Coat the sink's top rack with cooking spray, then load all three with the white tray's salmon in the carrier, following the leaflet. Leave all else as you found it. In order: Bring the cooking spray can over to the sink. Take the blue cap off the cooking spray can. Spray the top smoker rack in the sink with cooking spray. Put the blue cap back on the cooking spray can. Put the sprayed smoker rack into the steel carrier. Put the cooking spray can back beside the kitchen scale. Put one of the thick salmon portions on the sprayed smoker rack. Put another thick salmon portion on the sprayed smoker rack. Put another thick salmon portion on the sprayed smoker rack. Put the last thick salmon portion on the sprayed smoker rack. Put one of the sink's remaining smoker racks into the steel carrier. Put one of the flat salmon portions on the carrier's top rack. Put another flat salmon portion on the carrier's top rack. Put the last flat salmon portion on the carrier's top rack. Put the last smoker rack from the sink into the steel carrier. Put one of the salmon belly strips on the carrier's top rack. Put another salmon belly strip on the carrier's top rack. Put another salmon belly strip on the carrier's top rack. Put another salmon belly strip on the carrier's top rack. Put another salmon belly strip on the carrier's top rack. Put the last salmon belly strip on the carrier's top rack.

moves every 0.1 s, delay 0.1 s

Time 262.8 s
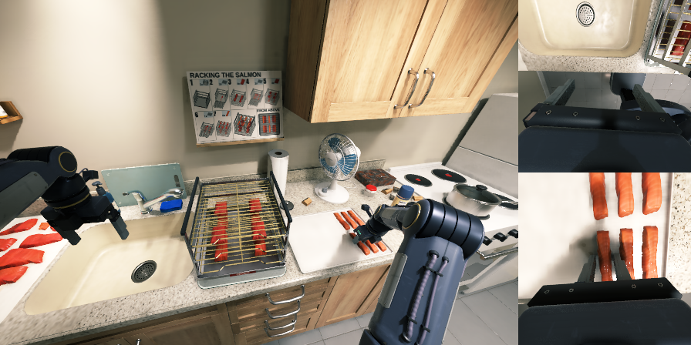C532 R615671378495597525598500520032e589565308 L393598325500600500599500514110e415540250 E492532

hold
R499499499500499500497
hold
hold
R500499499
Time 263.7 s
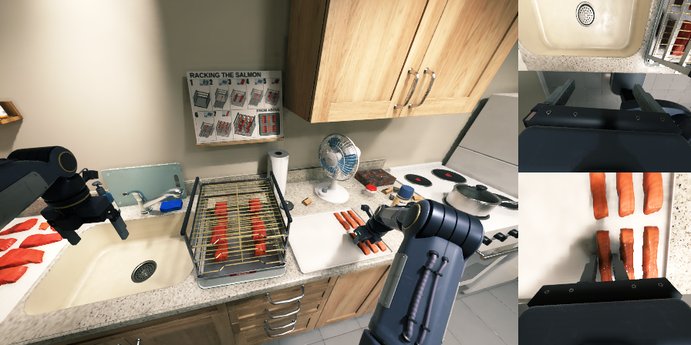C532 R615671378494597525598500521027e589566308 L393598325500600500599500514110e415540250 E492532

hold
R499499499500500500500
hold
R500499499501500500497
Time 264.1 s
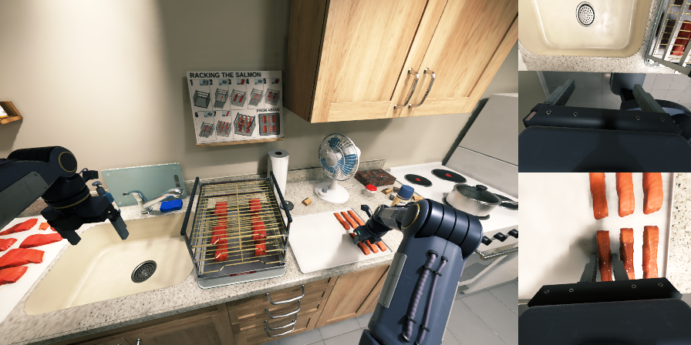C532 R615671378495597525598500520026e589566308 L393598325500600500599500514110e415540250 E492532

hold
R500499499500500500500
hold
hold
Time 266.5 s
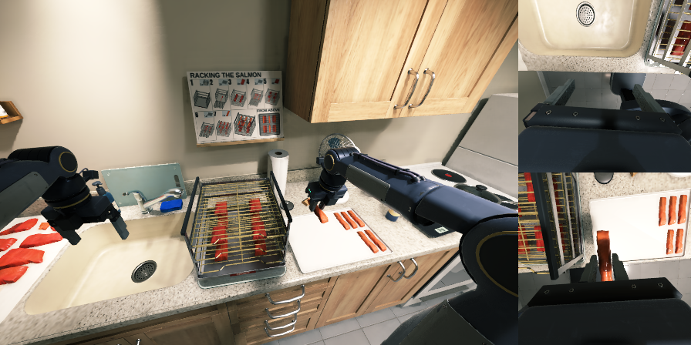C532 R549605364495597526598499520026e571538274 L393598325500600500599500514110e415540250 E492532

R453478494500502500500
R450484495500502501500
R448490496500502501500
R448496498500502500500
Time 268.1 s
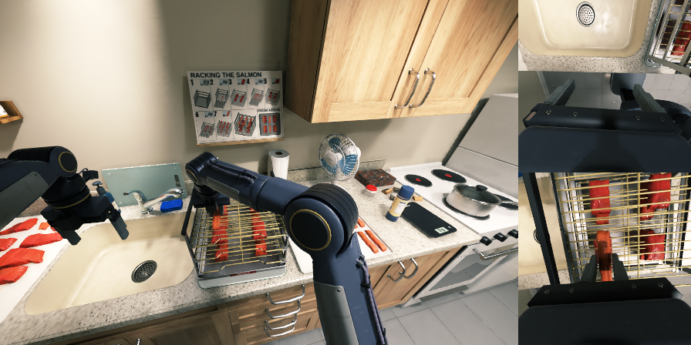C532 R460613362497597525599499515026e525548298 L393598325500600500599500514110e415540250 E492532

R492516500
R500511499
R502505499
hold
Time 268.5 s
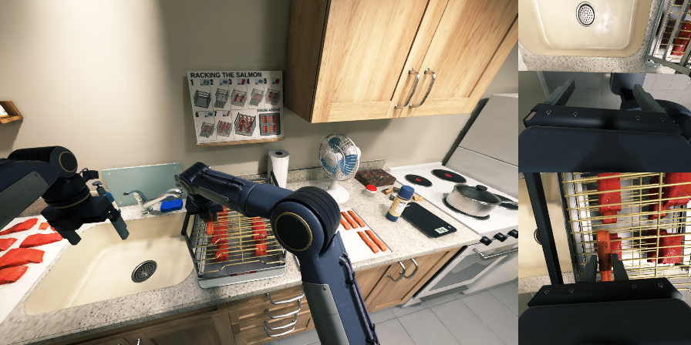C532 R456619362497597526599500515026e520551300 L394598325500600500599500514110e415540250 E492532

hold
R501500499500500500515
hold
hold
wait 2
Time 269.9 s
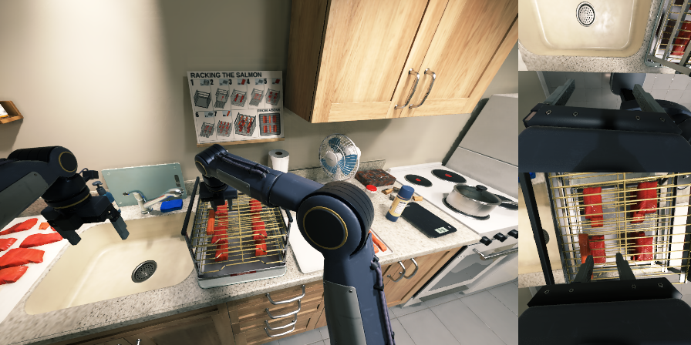C532 R471605365496597526599500516041e530546297 L394598325500600500599500514110e415540250 E492532

R562487511
R560487510500499500500
R562487511
R563488512500499500491
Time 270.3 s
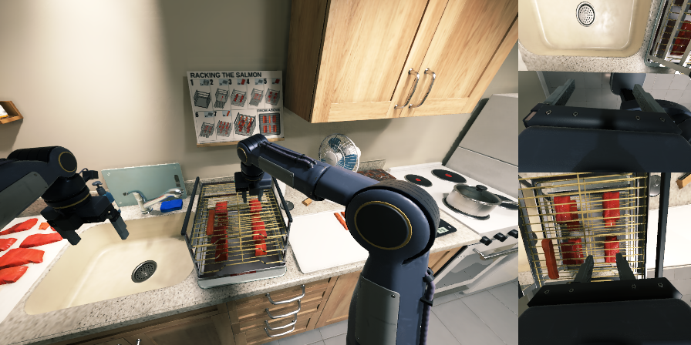C532 R498600370495596526599500517041e547542293 L393598325500600500599500514110e415540250 E492532

R561491512
R563495514
R562501514500499499500
R561508511
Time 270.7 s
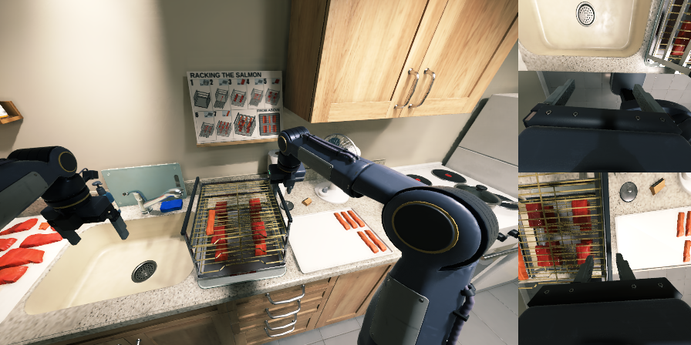C532 R524597376495597526598500518036e558541290 L393598325500600500599500514110e415540250 E492532

R558517506500499500500
R557524501500499500500
R557529497
R555530496
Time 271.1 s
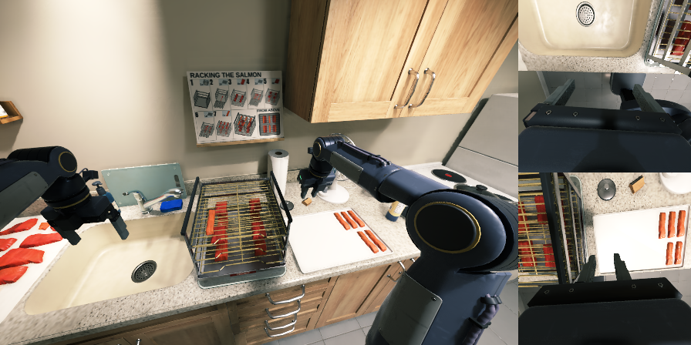C532 R550606379495597525598500520032e567541287 L393598325500600500599500514110e415540250 E492532

R555532495
R555532495500499500500
R554530495
R555531496
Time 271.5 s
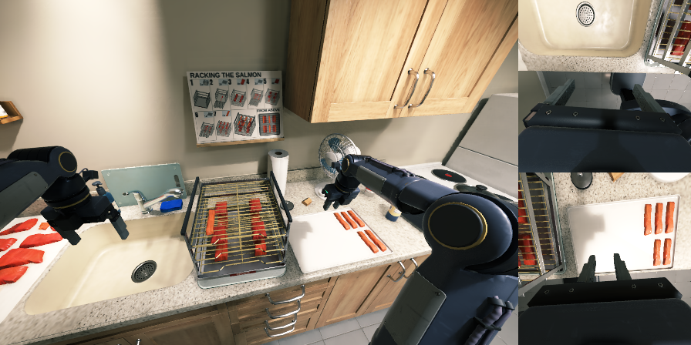C532 R574620377494597525598500521032e573543286 L393598325500600500599500514110e415540250 E492532

R555531496
R555531495
R554531495
R554531495501499499500
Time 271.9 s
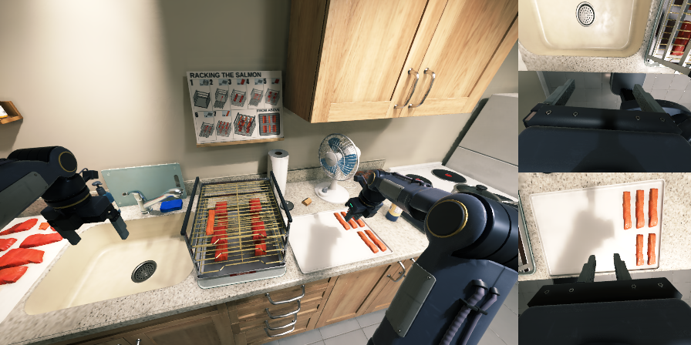C532 R598634376494597525598500521032e579547291 L393598325500600500599500514110e415540250 E492532

R554531496
R549529496
R542528497500500500500
R529524499
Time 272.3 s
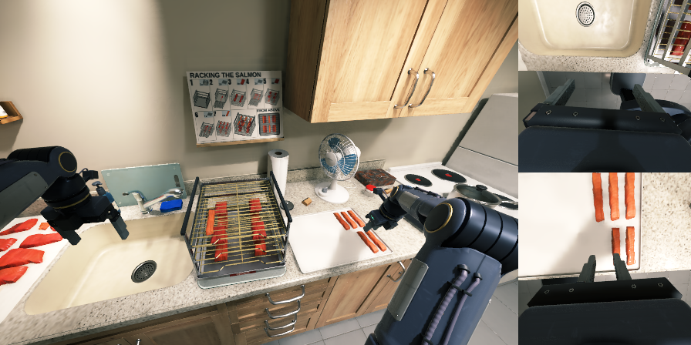C532 R620648374494597525598500522032e587555297 L393598325500600500599500514110e415540250 E492532

R514521502
R505519503
R500519504
R499515503
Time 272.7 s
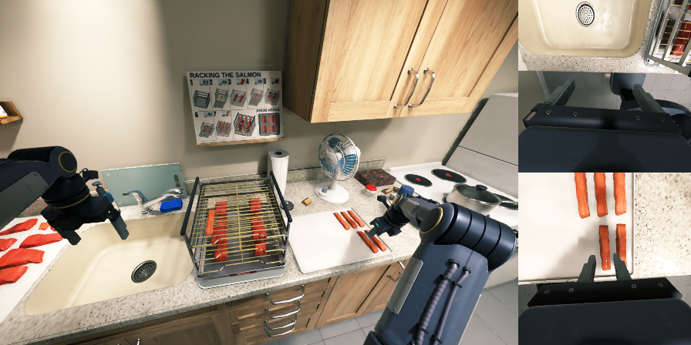C532 R626657376494597525598500522032e592563302 L393598325500600500599500514110e415540250 E492532

hold
hold
hold
R499499499
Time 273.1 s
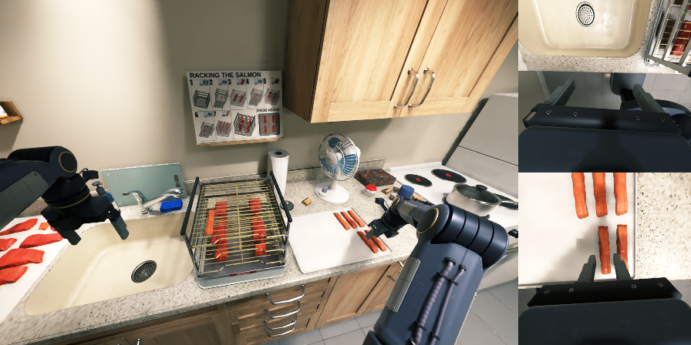C532 R626660376495597526598500522032e593565304 L393598325500600500599500514110e415540250 E492532

hold
R499499499
R499499499
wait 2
R499508502500501500500
R498517504
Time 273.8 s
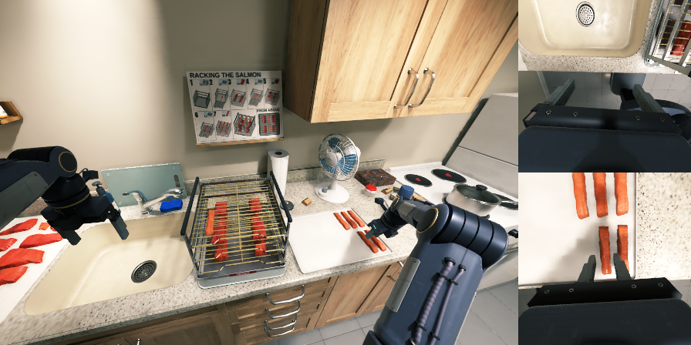C532 R626661377495597526598500522032e593564304 L393598325500600500599500514110e415540250 E492532

R498519505500501500500
R499516504
R499514502
R499511501
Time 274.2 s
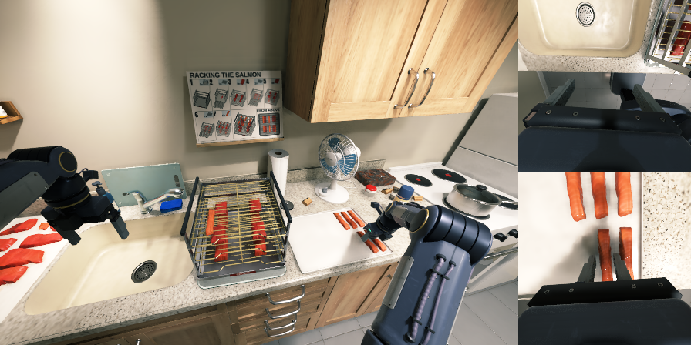C532 R625669379495597525598500520032e594569307 L393598325500600500599500514110e415540250 E492532

R499506501
hold
hold
R500499499500500500497
hold
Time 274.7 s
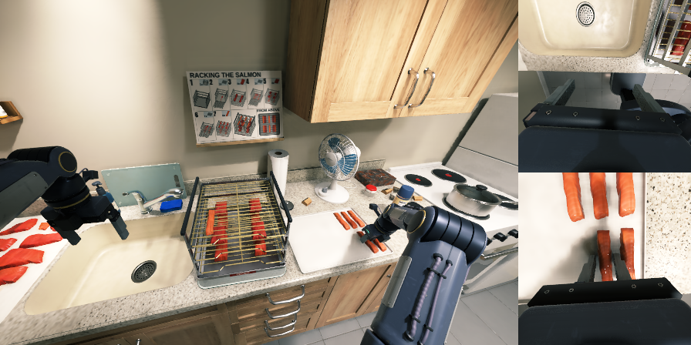C532 R625672380495597525598500520032e595571309 L393598325500600500599500514110e415540250 E492532

hold
R499499499500500500497
hold
R500499499500500500497
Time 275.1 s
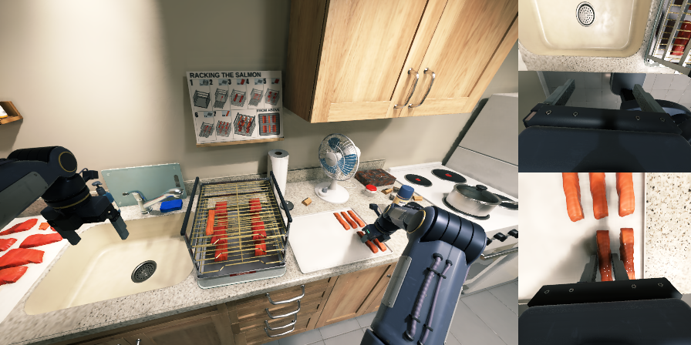C532 R625672380495597525598500520027e595571309 L393598325500600500599500514110e415540250 E492532

hold
hold
hold
R499499499500500500497
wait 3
R500491499
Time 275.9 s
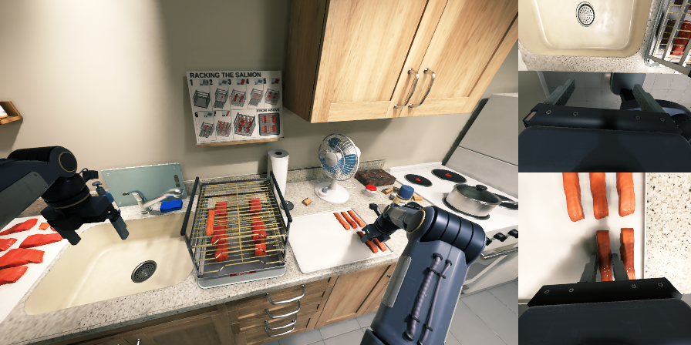C532 R625672380495597525598500520026e594571309 L393598325500600500599500514110e415540250 E492532

R499481499
R496471498
R490465497
R477463495
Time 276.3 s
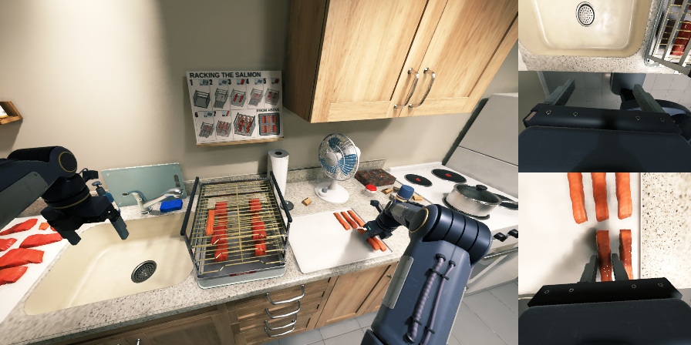C532 R624665379495597525598500520026e593567307 L393598325500600500599500514110e415540250 E492532

R464465494
R457466494
R457467493
R458467493
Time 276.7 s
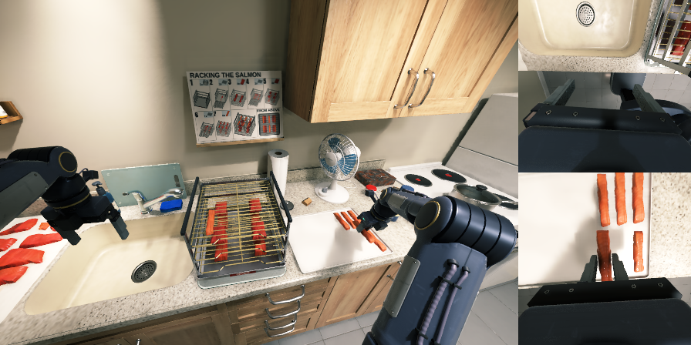C532 R611650378495597525598500520026e585556300 L393598325500600500599500514110e415540250 E492532

R458467493
R458468493
R457468493
R457467493
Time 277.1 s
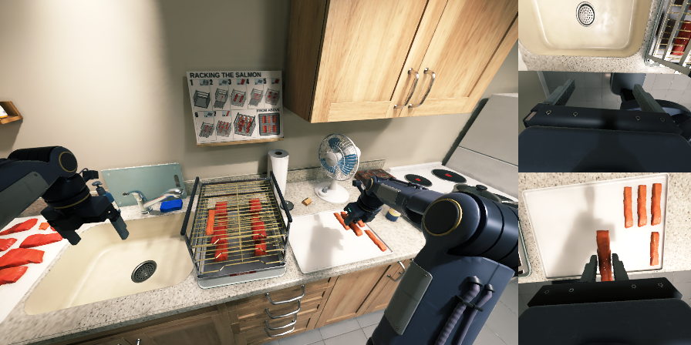C532 R592636375495597525598500520026e578547291 L393598325500600500599500514110e415540250 E492532

R459468493
R459468493
R458468493
R458468493
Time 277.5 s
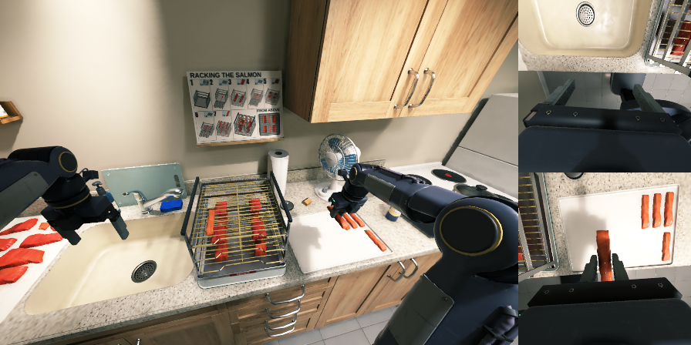C532 R574621372495597525598500520026e573542282 L393598325500600500599500514110e415540250 E492532

R457467493
R457468494
R457470494
R454473494
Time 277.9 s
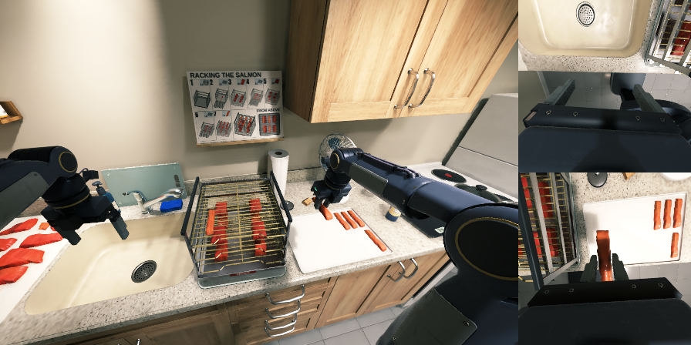C532 R555608370495597525598500520026e571540278 L393598325500600500599500514110e415540250 E492532

R452478495500501500500
R451484497500502500500
R450489498500502500500
R449495498
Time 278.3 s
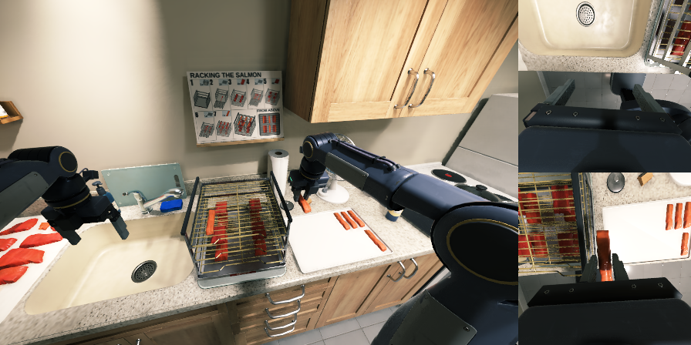C532 R534598368496597525598500519026e566539281 L393598325500600500599500514110e415540250 E492532

R448500499500502500500
R448506499
R449512498500501501500
R451518497
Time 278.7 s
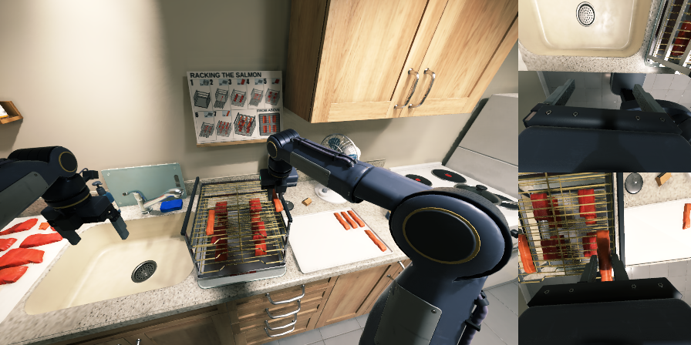C532 R511598368497597525599499516026e557540288 L393598325500600500599500514110e415540250 E492532

R453522497
R455524497
R458525497
R469526497
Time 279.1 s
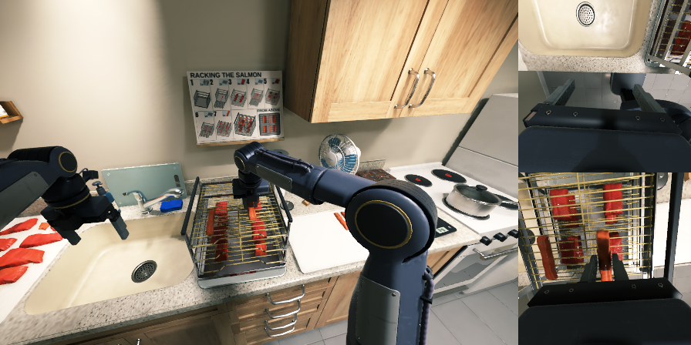C532 R490607367496597525599500515026e545542295 L393598325500600500599500514110e415540250 E492532

R483524498
R494519499
R500511499
R502505499
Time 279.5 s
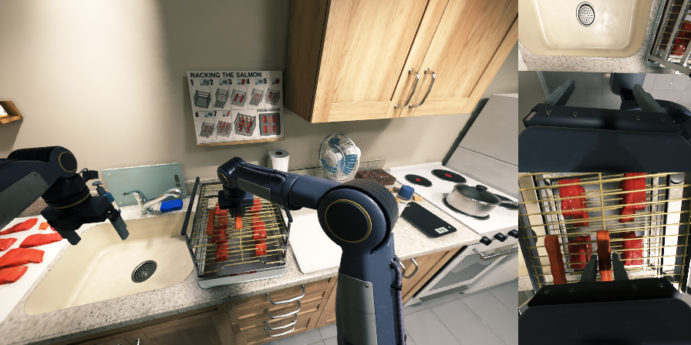C532 R480618366496597525599500515026e538545298 L393598325500600500599500514110e415540250 E492532

hold
hold
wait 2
R502499499
R503499498
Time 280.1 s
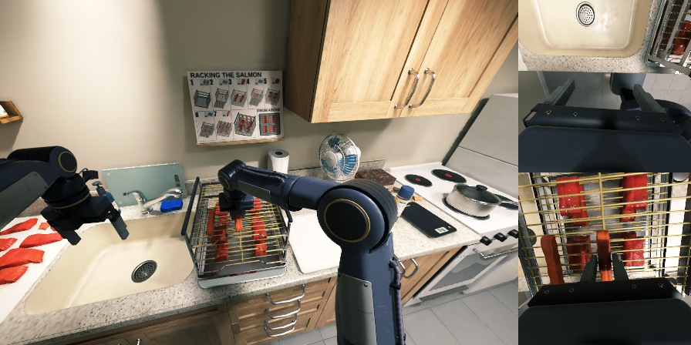C532 R480619366496597525599500515026e538545299 L393598325500600500599500514110e415540250 E492532

hold
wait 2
R501499499500500500514
hold
hold
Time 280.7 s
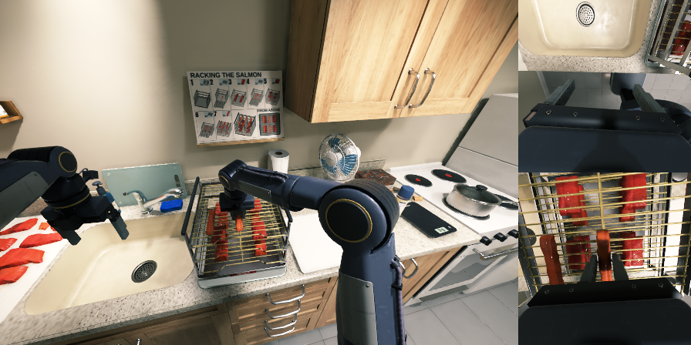C532 R481619366496597525599500515026e539545298 L393598325500600500599500514110e415540250 E492532

R501500499
hold
hold
R502492499
R502477498
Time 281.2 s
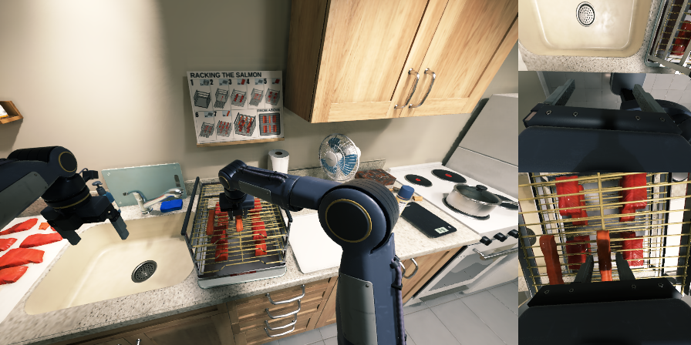C532 R481619366496597525599500515040e539545298 L393598325500600500599500514110e415540250 E492532

R510467499
R527468504
R544472511500499500500
R553477514
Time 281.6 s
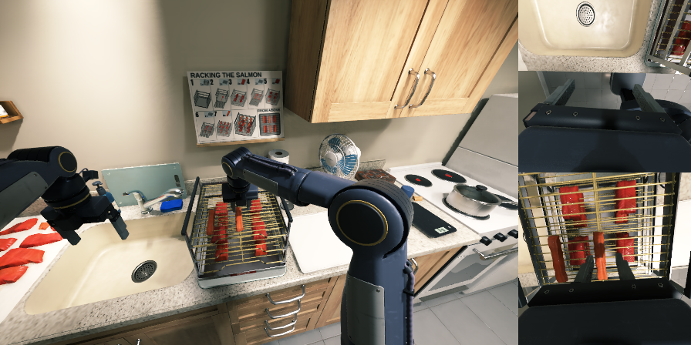C532 R486608367496597525599500516040e543543296 L393598325500600500599500514110e415540250 E492532

R557479516500499500500
R558481515
R559487515500499500491
R561494515501498500500
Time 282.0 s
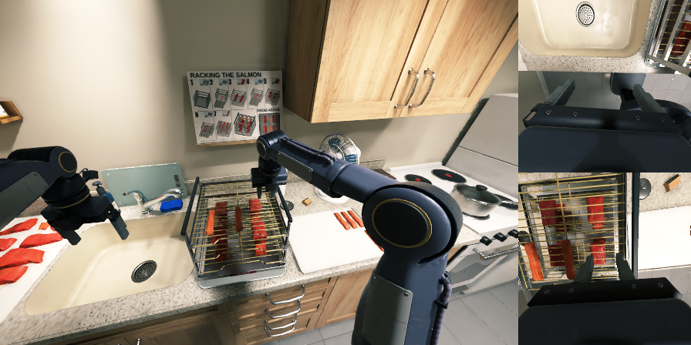C532 R510599374495597525599500517040e554542293 L393598325500600500599500514110e415540250 E492532

R561503513500498499500
R560511509500498499500
R560517506
R558522502500499500500
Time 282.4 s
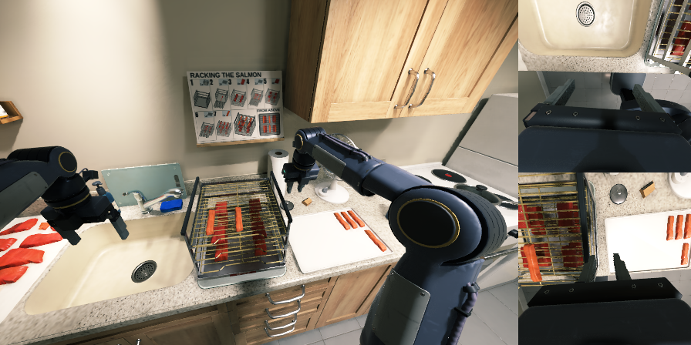C532 R536600380495597525598500520031e564542290 L393598325500600500599500514110e415540250 E492532

R557526498
R555528496
R555528496501499500500
R557529496
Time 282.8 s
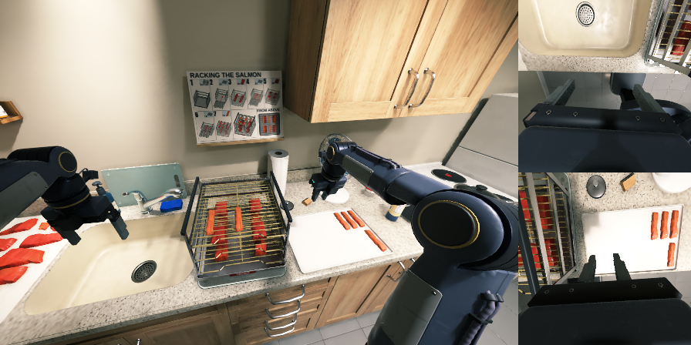C532 R561611380495597525598500521031e571543288 L393598325500600500599500514110e415540250 E492532

R556529495
R555528496
R555528496
R556529495500499500500
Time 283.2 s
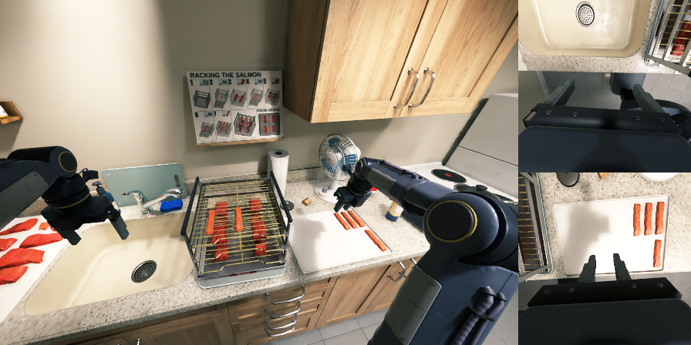C532 R586624379494597525597500522031e577546290 L393598325500600500599500514110e415540250 E492532

R555528496
R554527496
R555528496500500499500
R555528496500499499500
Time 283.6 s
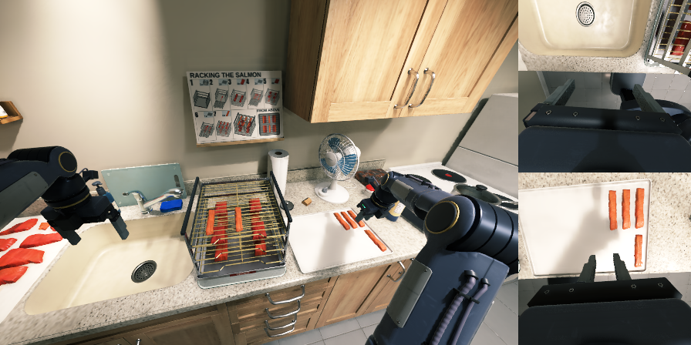C532 R610637378493597525597501523031e585553295 L393598325500600500599500514110e415540250 E492532

R551527496
R543526496
R531524498
R516521502
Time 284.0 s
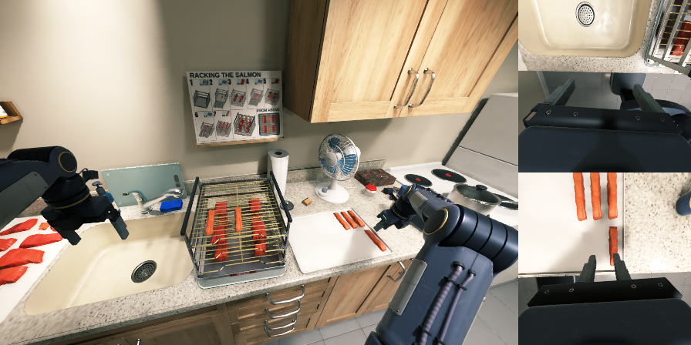C532 R632649376493597524597500525031e595564301 L393598325500600500599500514110e415540250 E492532

R505519504
R500518504
R499515503
R499507501
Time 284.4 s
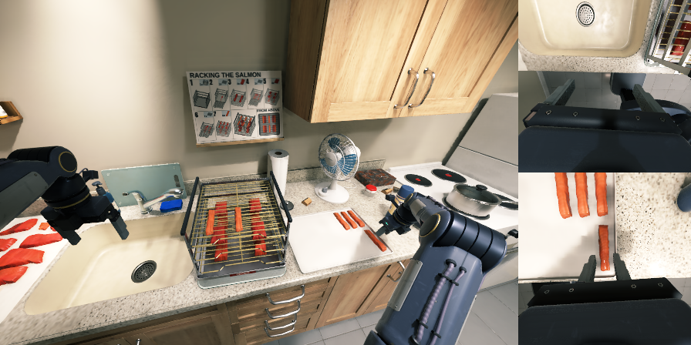C532 R637658378494597525597500524031e598571305 L393598325500600500599500514110e415540250 E492532

hold
hold
hold
R499499499
R498499499
